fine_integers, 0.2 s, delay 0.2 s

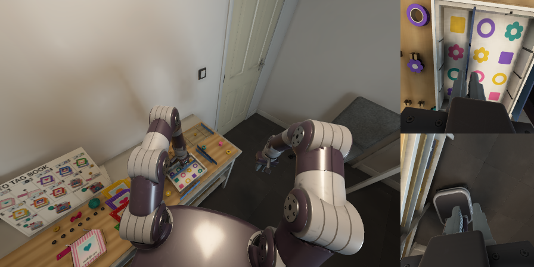R 442 -230 1022, 0 0 -100, 0 -100 0, 20. L 427 220 911, 2 0 -100, -65 -76 -1, 9. Base. Camera 20 17 1711, 65 14 -74, 21 -98 0
44229,-22997,102155,-31371,-12,-51,1994,42709,22000,91076,-29416,10853,-230,856,0,0,0

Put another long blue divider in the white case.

44276,-23007,102132,-31379,-13,-51,1994,45654,19551,91943,-27440,15252,-162,928,0,-1,0
